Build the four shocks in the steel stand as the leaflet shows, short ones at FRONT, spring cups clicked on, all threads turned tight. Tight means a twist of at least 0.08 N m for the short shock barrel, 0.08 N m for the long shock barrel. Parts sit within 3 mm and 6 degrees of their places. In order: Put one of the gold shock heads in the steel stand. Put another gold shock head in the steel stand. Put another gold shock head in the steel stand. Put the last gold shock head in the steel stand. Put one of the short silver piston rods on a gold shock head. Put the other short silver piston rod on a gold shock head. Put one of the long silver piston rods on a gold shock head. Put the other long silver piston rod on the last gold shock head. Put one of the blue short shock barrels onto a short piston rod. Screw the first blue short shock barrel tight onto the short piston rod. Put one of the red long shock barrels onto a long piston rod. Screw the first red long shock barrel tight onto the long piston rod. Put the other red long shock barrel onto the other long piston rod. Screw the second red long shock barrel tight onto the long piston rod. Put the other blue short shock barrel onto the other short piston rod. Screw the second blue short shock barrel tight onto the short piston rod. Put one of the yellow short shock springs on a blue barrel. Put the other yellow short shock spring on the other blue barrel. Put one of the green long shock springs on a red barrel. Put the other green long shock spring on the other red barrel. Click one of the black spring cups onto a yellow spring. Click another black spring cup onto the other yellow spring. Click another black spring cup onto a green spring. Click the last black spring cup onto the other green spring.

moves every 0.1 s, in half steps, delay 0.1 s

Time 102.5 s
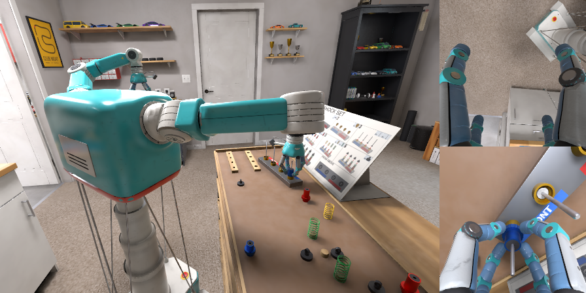C522 R565599426500600500599500513028t500479623i521500623m500521623r479500623e541526361 L387535537500600500583500444126t500573623i573500623m500427623r427500623e319503529

R499498498500526500500t500504500i495500500m500496500r504500500
R499498498500558500500t500501500i498500499m500498499r501500500
R499498498500588500500t500506497i491500495m500491495r508500496
R499500498500604500500t500507497i489500495m500489495r510500496
R499500498500606500500t500508496i489500495m500488495r510500495e501494504
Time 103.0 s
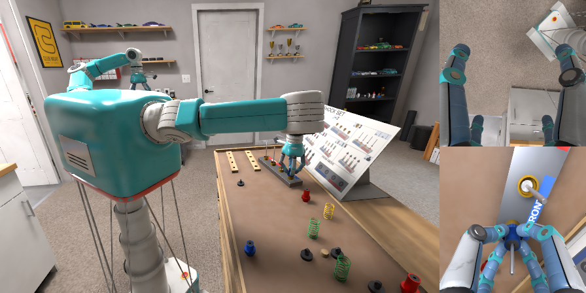C522 R565599427500600500596500471018t500485623i515500623m500516623r484500623e541526361 L387535538500600500583500444126t500573623i573500623m500427623r427500623e319503529

R499500498500606500500i488500495m500487495r511500495
R499500498500608500500t500508496i486500493m500486493r513500494
R497500499500608500500t500509495i485500492m500485492r514500493
R497500499500606500500t500510495i484500491m500483491r515500492
R498500501500606500500t500511495i483500491m500482491r516500492
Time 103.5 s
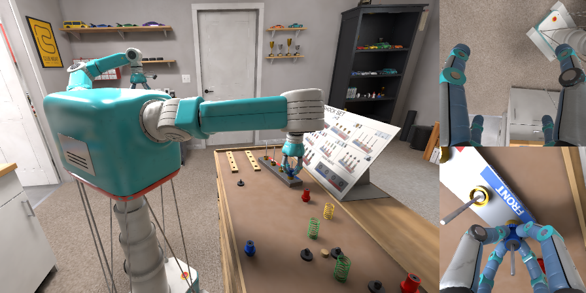C522 R565599426500600500528500404016t500486622i515500623m500515623r484500623e541525361 L387535538500600500583500444126t500573623i573500623m500427623r427500623e319503529

R498500501500606500500t500511494i481500490m500481490r518500491
R500500500502606499500t500512494i480500489m500480489r519500490
R500500500502608499500
R500500500502608499500
R500500500500602500500
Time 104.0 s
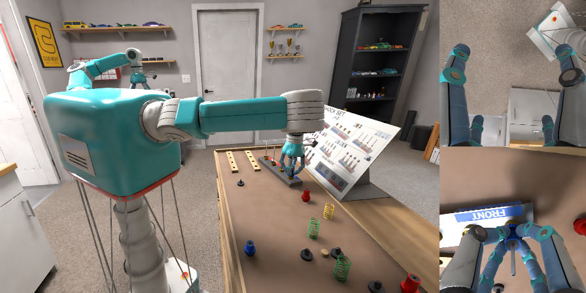C522 R565599426500600500434500424016t500486622i515500623m500515623r484500623e541525361 L387535537500600500583500444126t500573623i573500623m500427623r427500623e319503529

R500500500500580500500e501496504
R500500500500558500500
R500500500501548497500
R499498498500500500500
hold
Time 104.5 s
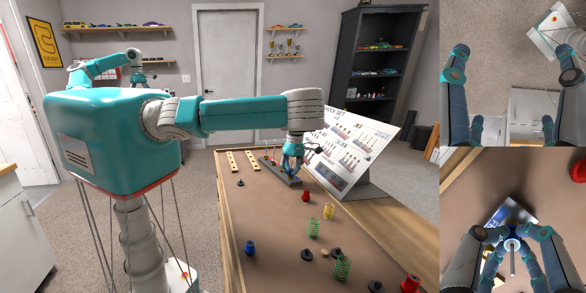C522 R565599426500600500401500483016t500486623i514500623m500515623r483500623e541524362 L387535537500600500583500444126t500573623i573500623m500427623r427500623e319502529

R500498500
L499496498
hold
hold
R500498500500514500500i482500490m500481489r519500490
R500498500500536500500
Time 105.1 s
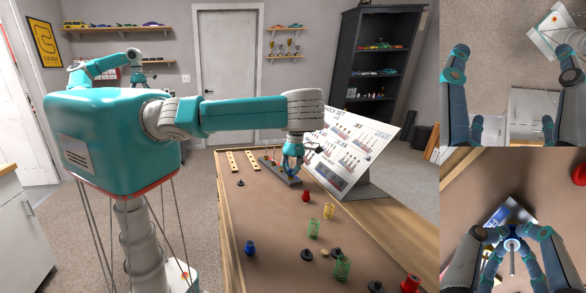C522 R565599426499600500403499475016t500486623i514500623m500515623r483500623e541525362 L387535537500600500583500444126t500573623i573500623m500427623r427500623e319502529

R500498500500536500500t500511494m500482490r518500490
Ri483500490
Rr517500491
Ri483500491
hold
Rt500508495i486500492m500485492r515500492
R500496500t500500498i496500496m500496496r505500496
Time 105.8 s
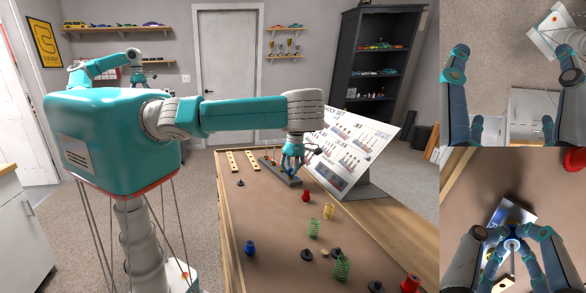C522 R565599426499600500400499494016t500486623i514500623m500515623r483500623e541525362 L387535537500600500583500444126t500573623i573500623m500427623r427500623e319502529

R500494500t500492500i507500499m500506499r495500499
R500490500t500490501i510500500m500510500r492500500
R499484498t500490501i511500501m500511501r491500501
R499476498t500495501i507500501m500506501
R499460498i503500501r498500501
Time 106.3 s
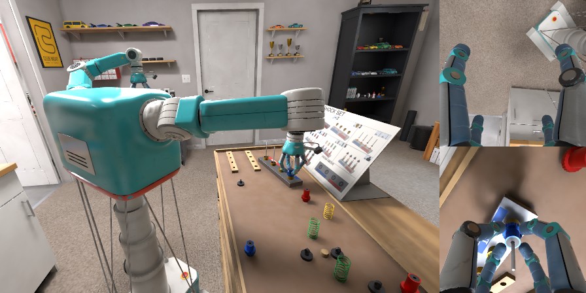C522 R565597426499600500400499494033t500477623i522500622m500523623r477500623e541524362 L387535538500600500583500444126t500573623i573500623m500427623r427500623e319502529

R499446498
R499432498
R500422500
R506436475500494500500
R515464436500484500500
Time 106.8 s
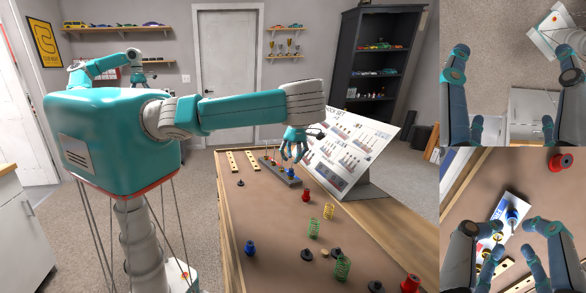C522 R565582426499600500400499494037t500475623i525500623m500525623r475500624e540519360 L387535537500600500583500444126t500573623i573500623m500427623r427500623e319502529

R518488408500478500500
R520504401500476500500
R521510400500474500500
R521510400500474500500
R521510398500476500500
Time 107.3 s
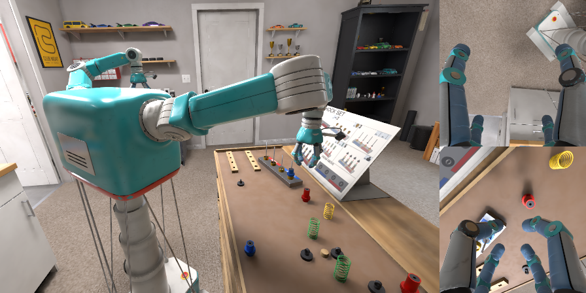C522 R570579404500600500403500475037t500475623i525500623m500525623r475500624e531509346 L387535537500600500583500444126t500573623i573500623m500427623r427500623e319502529

R521510398500476500500
R521512398500474500500
R521512400500474500500
R521510400500474500500
R521510400500474500500e484494484
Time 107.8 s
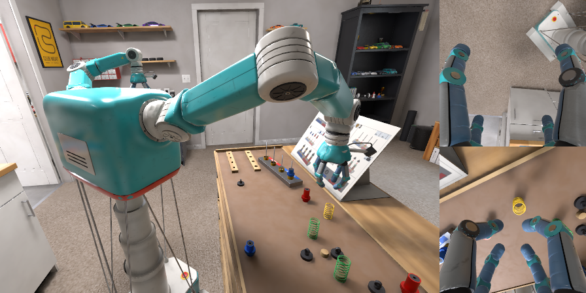C522 R576583377499600500412500453037t500475623i525500623m500525623r475500624e522500339 L387535537500600500583500444126t500573623i573500623m500427623r427500623e319502529

R521510400500476500500
R522512402500476500500
R521512398498474501500
R521510400500474500500
R521510400500474500500
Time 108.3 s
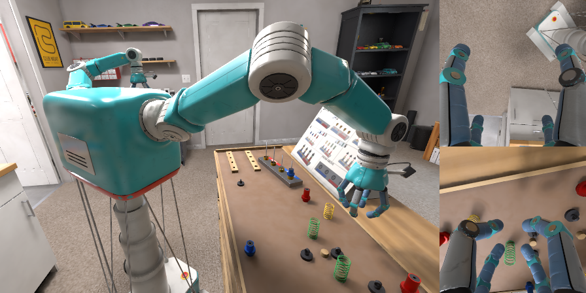C522 R582586350499600500424499434037t500475623i525500623m500525623r475500624e520500337 L387535537500600500583500444126t500573623i573500623m500427623r427500623e319502529

R521510400500474500500
R519510405500474500500
R519512411500474500500
R516514429498474501500
R509518453497474499500
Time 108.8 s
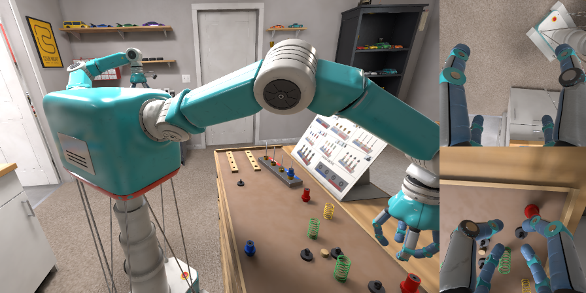C522 R588590324499600501442500419037t500475623i525500623m500525623r475500624e524506338 L387535537500600500583500444126t500573623i573500623m500427623r427500623e318502529

R504514475499480498500
R501506489
R499500498500498500500
hold
hold
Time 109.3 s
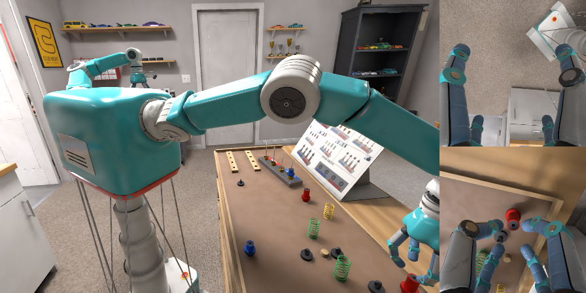C522 R589593318500600500453500412037t500475623i525500623m500525623r475500624e527510340 L387535537500600500583500444126t500573623i573500623m500427623r427500623e318502529

hold
hold
R500498500
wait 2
R502520499
R506540500
R506544498
R501534497
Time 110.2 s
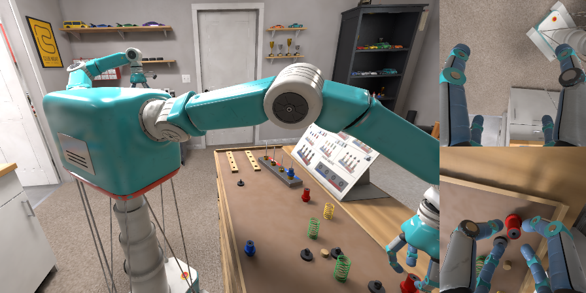C522 R590599318500600500453500412037t500475623i525500623m500525623r475500624e529513341 L387535537500600500583500444126t500573623i573500623m500427623r427500623e319502529

R497516499
hold
R500498500
hold
Rt500505500i495500500m500496500r505500500
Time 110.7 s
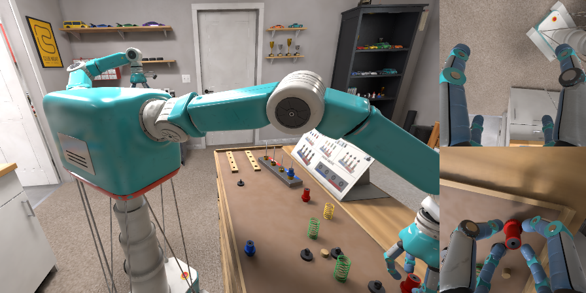C522 R590602318500600500453500412037t500475623i525500623m500525623r475500624e531516342 L387535537500600500583500444126t500573623i573500623m500427623r427500623e319502529

Rt500511500i489500500m500489500r506500500
Rt500506500i492500500r506500500
Rt500506500i494500500m500495500r506500500
Rt500502499i498500499r502500499
Rt500506498i493500497m500494497r507500497
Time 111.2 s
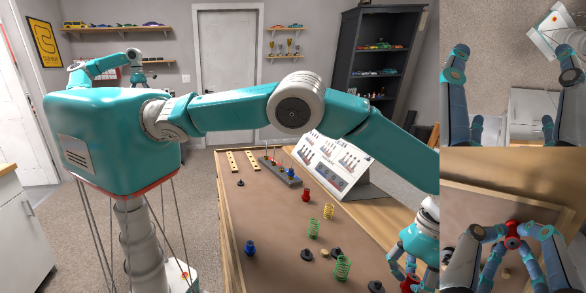C522 R590602318500600500453500412019t500484624i516500624m500516623r482500624e531516342 L387535537500600500583500444126t500573623i573500623m500427623r427500623e319502529

Rt500510495i486500493m500486493r514500493
Rt500512494i483500491m500483491r517500491
R500494500r515500493
R500480500
R497464505500496500500r514500493
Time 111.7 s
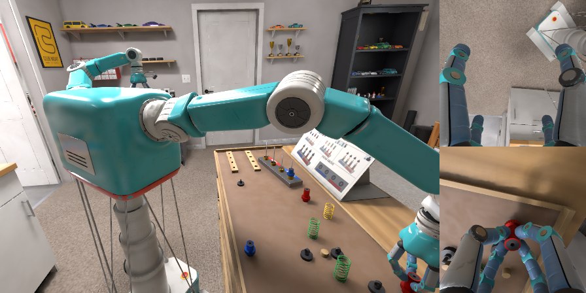C522 R590602318500600500453500412014t500487622i513500622m500514622r486500622e531516342 L387535537500600500583500444126t500573623i573500623m500427623r427500623e319502529

R490456533501478502500r514500492
R483454563501458502500
R479458587500448500500
R476462599502446499500
R473468604502446499500e471474482
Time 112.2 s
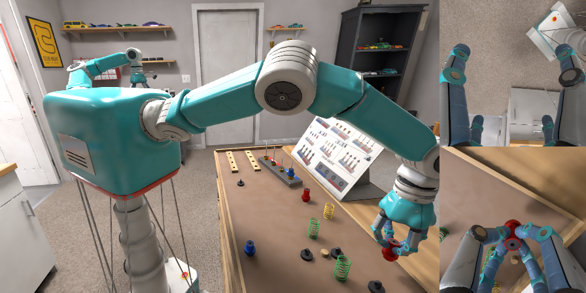C522 R586591333500600500483500401014t500487622i513500622m500514622r486500622e524505338 L387535537500600500583500444126t500573623i573500623m500427623r427500623e319502529

R473472604500448500500
R473476604501448502500
R473480604501448502500
R473480608503446501500
R473480608503446501500
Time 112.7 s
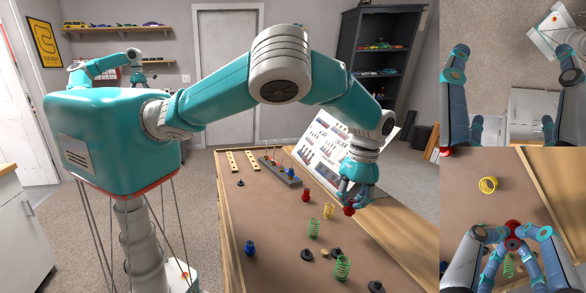C522 R579585361500600499533500405014t500487622i513500622m500514622r486500622e519500336 L387535537500600500583500444126t500573623i573500623m500427623r427500623e319502529

R472482606500446500500
R473482608500446500500
R473482608503448501500
R473482608503448501500
R472482606500446500500
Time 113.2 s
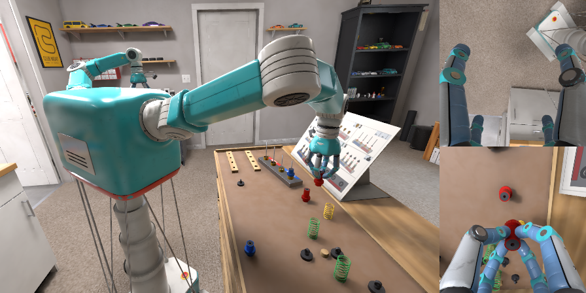C522 R572580391500600500574500433014t500487622i513500622m500514622r486500622e525503340 L387535537500600500583500444126t500573623i573500623m500427623r427500623e319502529

R472482606500446500500
R472480606500448500500
R473480608501448502500
R472482606503448501500
R472482606502448499500e535524575
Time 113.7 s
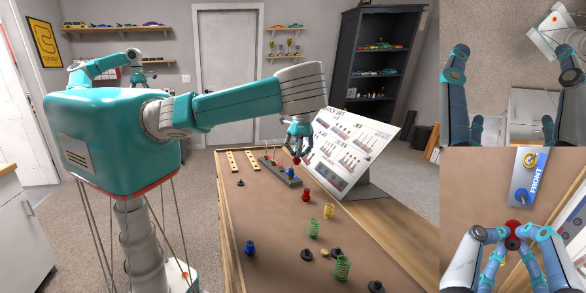C522 R564575423499600500598501482014t500487622i513500622m500514622r486500622e538513356 L387535538500600500583500444126t500573623i573500623m500427623r427500623e318502529

R472480606500446500500e532522582
R472480606500446500500e527522588
R472484600500448500500e520516590
R474486593502448499500e513516584
R481496570502448499500e508516567
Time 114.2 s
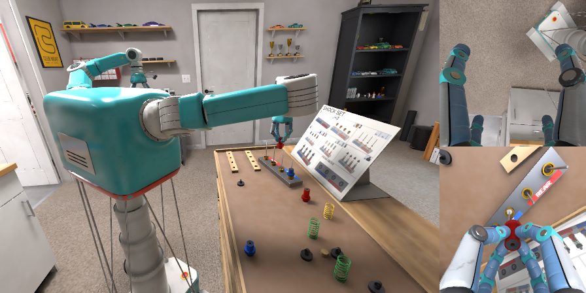C522 R557572448499600499596501527014t500487622i513500622m500514622r486500622e544518375 L387535538500600500583500444126t500573623i573500623m500427623r427500623e318502529

R487506544500450500500
R494506521500468500500
hold
R497498499
hold
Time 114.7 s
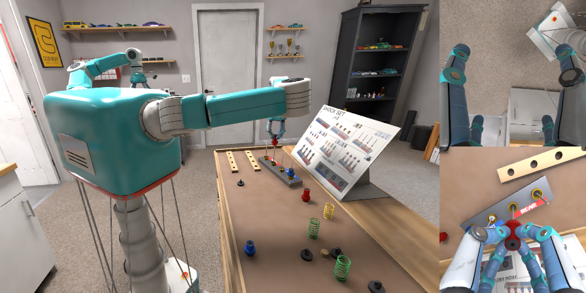C522 R555573457499600500584501554014t500487622i513500622m500514622r486500622e545520386 L387535538500600500583500444126t500573623i573500623m500427623r427500623e319502529

hold
hold
R499496498
hold
hold
R499496498
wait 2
R497508499
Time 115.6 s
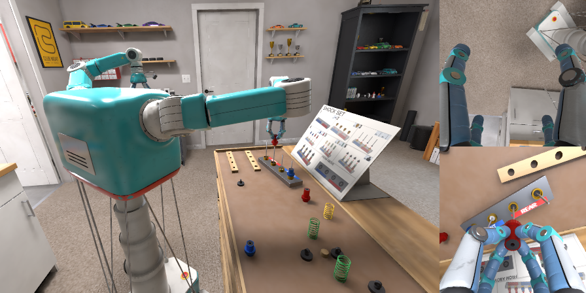C522 R555572457499600500585501553014t500487622i513500622m500514622r486500622e545520386 L387535538500600500583500444126t500573623i573500623m500427623r427500623e319502529

R497520499
R497532499
R499536498
R499538498
R499538498
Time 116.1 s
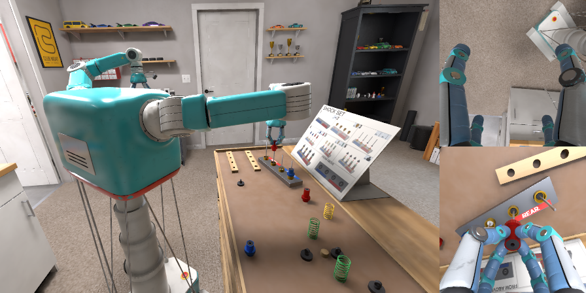C522 R555580457499600500584501553014t500487622i513500622m500514622r486500622e545523386 L387535538500600500583500444126t500573623i573500623m500427623r427500623e319502529

R499540498
R499538498
R499536498t500511494i485499492m501485493
R499530498
R499518498
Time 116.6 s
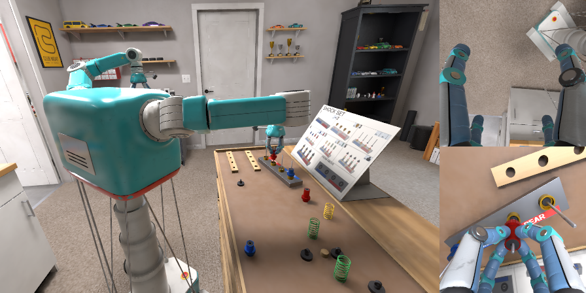C522 R555591457499600500585501553014t500487622i513500622m500514622r486500622e545528386 L387535538500600500583500444126t500573623i573500623m500427623r427500623e319502529

Ri485499492m501485492
hold
hold
R500496500
R503496501
R503498501
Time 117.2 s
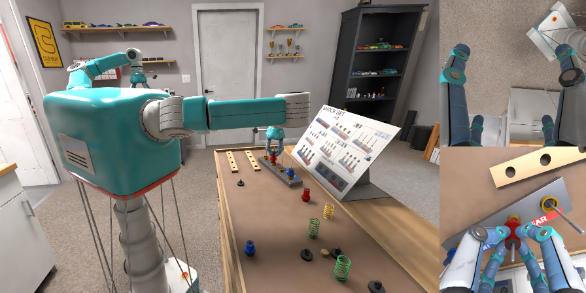C522 R555593457499600500585501553014t500487622i513500622m500514623r486500622e545529386 L387535538500600500583500444126t500573623i573500623m500427623r427500623e319502529

R500502500i485499492m501485492r514499493
R499506498i485499492m501485492r514499493
R499508498i485499492m501485492r514499493
R499506498i485499492m501485492r514499492
R499504498i485499492m501485492r514499492
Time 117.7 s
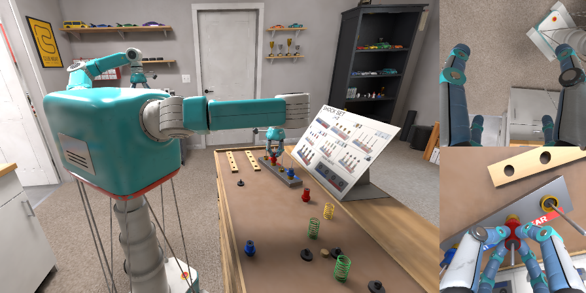C522 R556594457499600500585501553014t500487622i513500622m500514623r486500622e545529387 L387535538500600500583500444126t500573623i573500623m500427623r427500623e319502529

R499504498i485499492m501485492r514499492
Ri485499492m501485492r514499493
Ri485499492m501485492r514499493
Rt500513493i483499491m501483490r516499491
Ri483499490m501483490r516499491
R499498498500522500500i483499490m501483490r516499491
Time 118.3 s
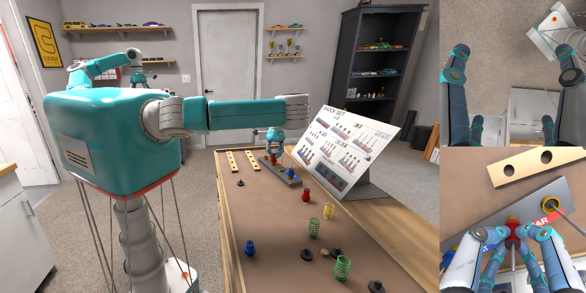C522 R556595457499600500585501553014t500487622i513500622m500514623r486500622e545530387 L387535538500600500583500444126t500573623i573500623m500427623r427500623e319502529

R499500498500564500500i483499491m501483491r516499491
R499500498499594498500i483499491m501483491r516499491
R499498498499602498500i483499491m502483491r516499491
R499500498500604500500i483499490m502483490r516499491e500496500
R499500498500604500500i483499490m502483490r516499491
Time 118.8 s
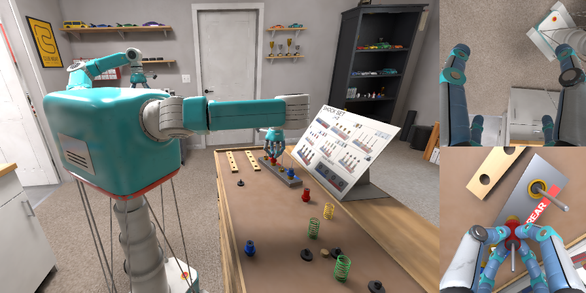C522 R556595457500600500600500497014t500487622i513500622m500514623r486500622e545530387 L387535538500600500583500444126t500573623i573500623m500427623r427500623e319502529

R499500498499604498500i483499490m502483490r516499491
R499500498499604498500i483499490m502483490r516499491
R499500498500602500500i483499490m502483490r516499491
R499500498500602500500i483499490m502483490r516499491
R499500498500604500500i483499491m502483491r516499491
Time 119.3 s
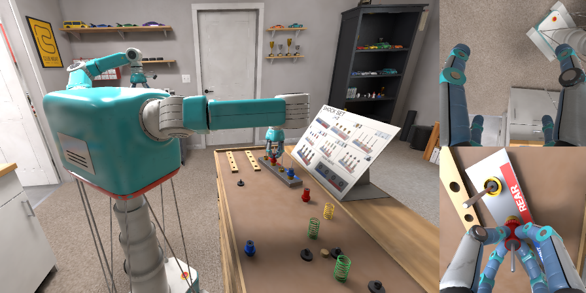C522 R556595457499600500554500416014t500487622i513500622m500514622r486500622e545530387 L387535538500600500583500444126t500573623i573500623m500427623r427500623e318502529

R499498498499606498500i483499491m502483491r516499491e501492502
R499498498499604498500i483499491m502483491r516499491
R500500500502602499500i483499490m502483490r516499491
R500500500502602499500i483499490m502483490r516499491
R499498498500604500500i483499490m502483490r515499491
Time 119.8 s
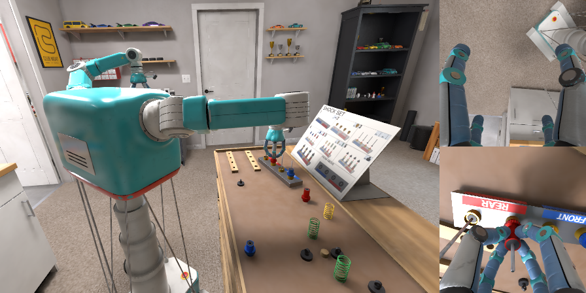C522 R556595457500600500461500408014t500487622i513500622m500514623r486500622e545529387 L387535538500600500583500444126t500573623i573500623m500427623r427500623e319502529

R499500498500606500500i484499491m502483491r515499492
R500500500500604500500i483499491m502483491r516499492
R500498500499604498500i483499490m502483490r516499491
R500498500499604498500i483499490m502483490r516499491
R500500500500604500500i483499490m502483490r516499491
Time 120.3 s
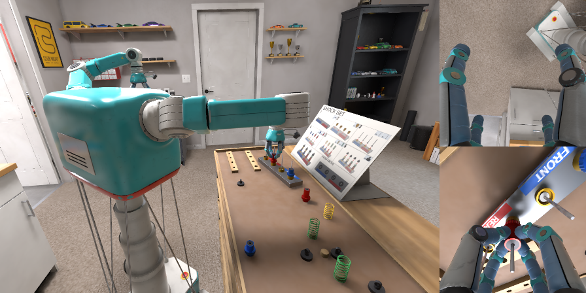C522 R556595457500600500402500480014t500487622i513500622m500514622r486500622e545529387 L387535537500600500583500444126t500573623i573500623m500427623r427500623e319502529

R499500498500604500500i483499491m502483491r516499492e501494502
R499500498500604500500i483499491m502483491r516499492
R500500500500604500500i483499490m502483490r516499491
R500500500500602500500i483499490m502483491r516499491
R499500498500604500500i483499490m502483491r515499491
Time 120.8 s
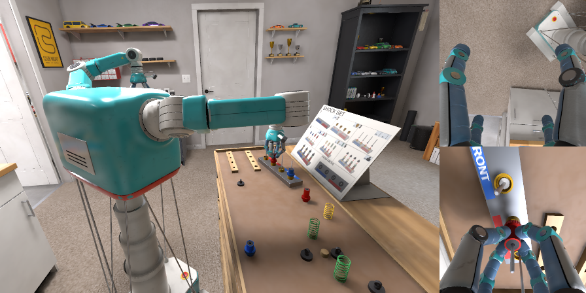C522 R556595457499600500428500569014t500487622i513500622m500514622r486500622e545528387 L387535537500600500583500444126t500573623i573500623m500427623r427500623e319502529

R499500498499580498500i483499491m502483491r515499492
R500500500499540498500i483499491m502483491r515499492
Ri483499490m502483490r516499491
Ri483499490m502483491r516499492
Ri483499490m502483491r515499492
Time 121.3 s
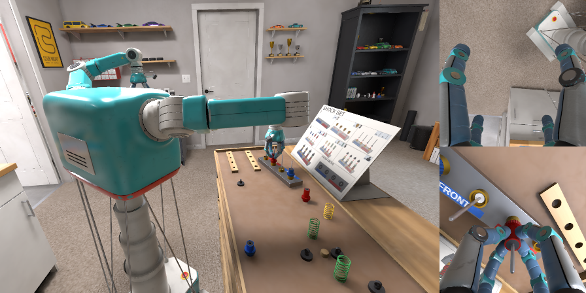C522 R556595457500600500476500597014t500487622i513500622m500514622r486500622e545528387 L387535537500600500583500444126t500573623i573500623m500427623r427500623e318502529

Rt500507497i491499496m501491496r508499496
R499500498500494500500t500501500i500500501m500499500r501500500
R499500498500488500500t500499500i502500500m500501500r499500500
R499500498501480502500t500497500i502500500m500503500r498500500
R500500500501458502500t500496499i503500499m500504499r496500499
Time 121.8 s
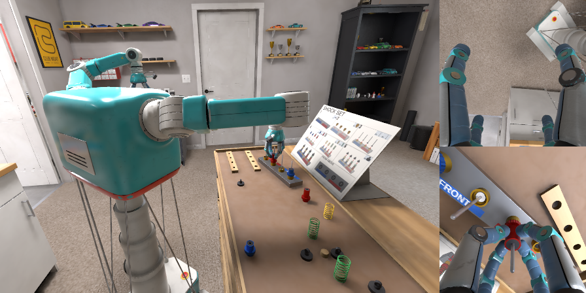C522 R556595457500600500471500596017t500485623i515500623m500515623r485500622e545528387 L387535537500600500583500444126t500573623i573500623m500427623r427500623e318502529

R500498500500424500500i504500500r496500500
R499496498500402500500i503500500m500503500r498500500
R499496498500394500500t500499500
R499498498500392500500t500498501i502500500m500502501r499500501
R500498500500392500500t500498501r498500501e500496500
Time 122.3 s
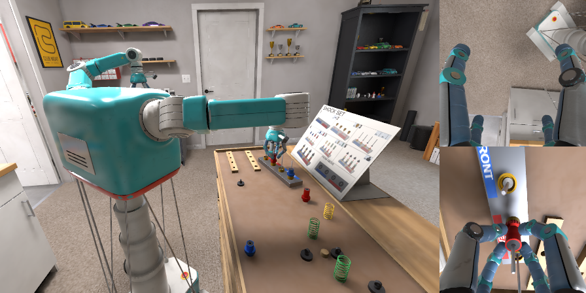C522 R556596457500600500412500548024t500482622i519500623m500519622r481500622e545529387 L387535538500600500583500444126t500573623i573500623m500427623r427500623e318502529

R498496501500392500500t500498501
R499496498500394500500i502500500m500501500
R499498498501394502500t500499500
R499498498501394502500r499500500
R497498499500394500500
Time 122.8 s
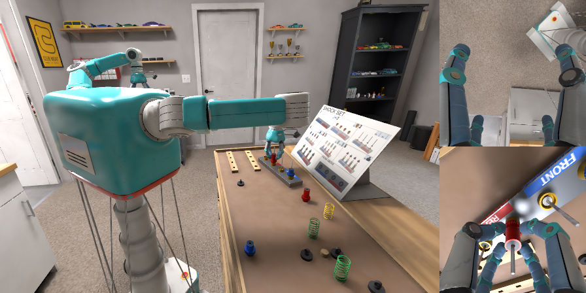C522 R556596457499600500413499452028t500479623i521500623m500521623r480500623e545529387 L387535537500600500583500444126t500573623i573500623m500427623r427500623e318502529

R497496499500392500500
R500496500500392500500
R500498500501394502500
R499498498501394502500
R499498498500394500500e500494500
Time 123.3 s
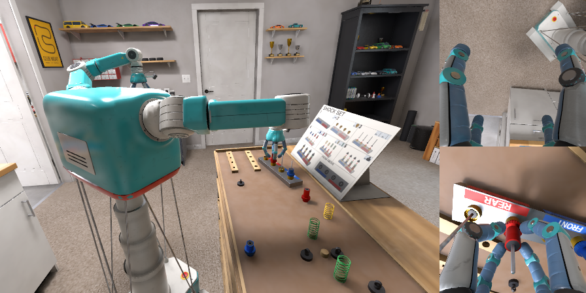C522 R556596457499600500493499400029t500479623i521500623m500521623r479500623e545530387 L387535538500600500583500444126t500573623i573500623m500427623r427500623e318502529

R499496498502394499500
R499496498500392500500
R499498498500392500500
R500498500501394502500
R499498498501394502500
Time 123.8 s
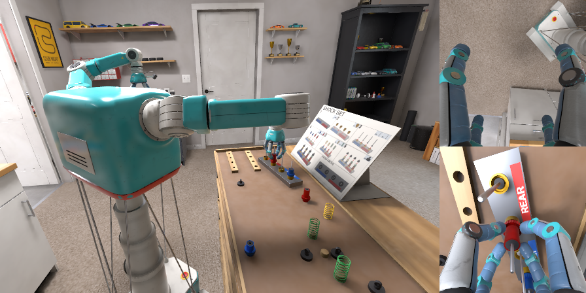C522 R556596457500600500581500441029t500479623i521500623m500521623r479500623e545529387 L387535538500600500583500444126t500573623i573500623m500427623r427500623e318502529

R497498499500394500500
R499496498500394500500
R500496500500392500500
R500498500500392500500
R497498499500392500500
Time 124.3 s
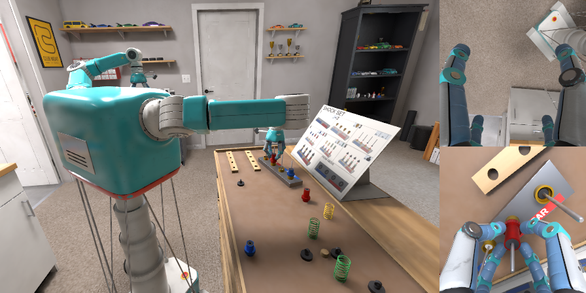C522 R556596457500600500594500535029t500479623i521500623m500521623r479500623e545530387 L387535538500600500583500444126t500573623i573500623m500427623r427500623e318502529

R499496498500394500500
R499496498500394500500
R499498498500416500500
R499498498500460500500
R499498498500490500500
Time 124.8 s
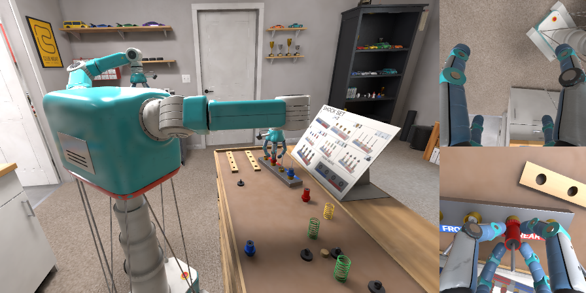C522 R556596457500600500534500594029t500479623i521500623m500521623r479500623e545530387 L387535538500600500583500444126t500573623i573500623m500427623r427500623e318502529

hold
hold
R497498499500504500500t500505500i496500500m500495500r504500500
R497498499500508500500
R500498500500514500500t500505500r504500500
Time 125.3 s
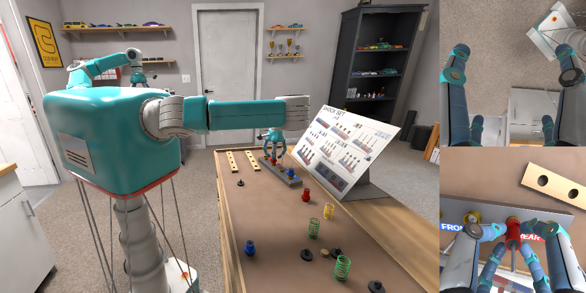C522 R556596457500600500534500594024t500481623i520500623m500519623r480500623e545531386 L387535538500600500583500444126t500573623i573500623m500427623r427500623e318502529

R500496500500526500500t500504500i496500500m500496500r504500500e501492502
R499496498500558500500i496500500r504500500
R499496498500590500500t500502499i497500499m500496499r503500499
R500496500500604500500t500507496i491500495m500489494r509500495
R500498500500606500500t500511493i485500491m500483490r515500491
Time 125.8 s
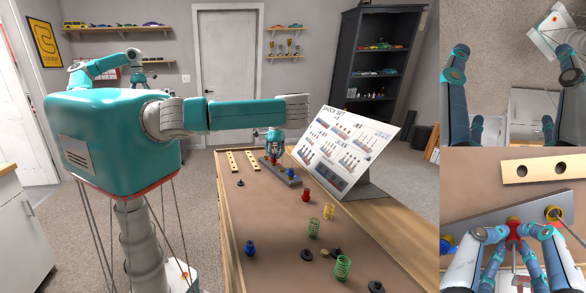C522 R556596457500600500577501564017t500485623i516500623m500515623r485500623e545530387 L387535538500600500583500444126t500573623i573500623m500427623r427500623e319502529

R497496499500606500500t500512493i485500491m500483489r515500491
R497496499500606500500m500483490
R499496498499606498500
R499498498499608498500
R499498498501606497500
